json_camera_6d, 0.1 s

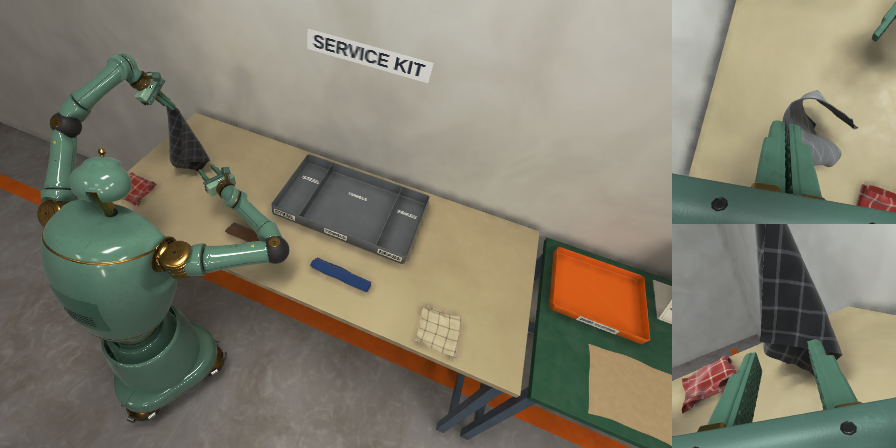R -515 -215 1540, -66 -59 46, 75 -48 46, 42. L -637 -456 1485, 45 40 79, -35 90 -26, 2. Base. Camera 1287, 7 -62 -78
{"right": {"position": [-0.515, -0.215, 1.540], "rotation": [0.048, -0.645, -0.763, 0.747, -0.483, 0.456], "gripper": 0.042}, "left": {"position": [-0.637, -0.456, 1.485], "rotation": [0.819, 0.162, -0.551, -0.351, 0.900, -0.257], "gripper": 0.002}, "base": [0.000, 0.000, 0.000]}

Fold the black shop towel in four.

{"right": {"position": [-0.515, -0.215, 1.540], "rotation": [0.048, -0.645, -0.763, 0.747, -0.483, 0.456], "gripper": 0.042}, "left": {"position": [-0.637, -0.456, 1.485], "rotation": [0.819, 0.161, -0.551, -0.350, 0.901, -0.257], "gripper": 0.000}, "base": [0.000, 0.000, -0.001]}
